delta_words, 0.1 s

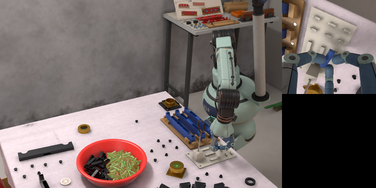R 332 1020 1395, -5 100 8, 31 9 -95, 14, tips 0 -16 133, 12 8 132, -13 8 132. Base. Camera 1068, 1 48 88, 100 -1 0

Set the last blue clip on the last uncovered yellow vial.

R right 3 up 18 away 39 tipnear 2 cw 13 tipleft 1 close 3t500502499i499499499m501499499 B500500500
